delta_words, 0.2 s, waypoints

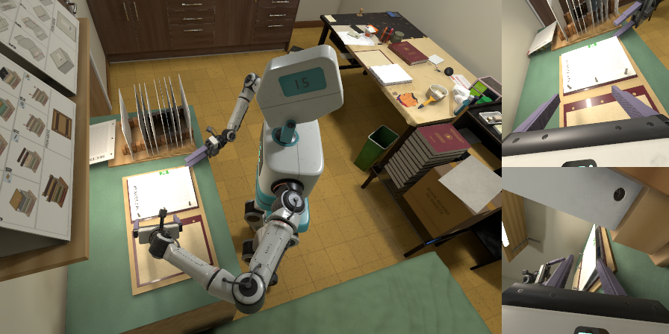R -177 1089 796, -72 8 -69, -8 98 19, 58. L -250 1029 465, -29 71 64, 95 16 26, 128. Base. Camera 1151, 9 80 59, 99 -12 0

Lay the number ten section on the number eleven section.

R right 11 up 40 near 7 tipaway 0 close 8 L right 0 tipaway 0 B500500500
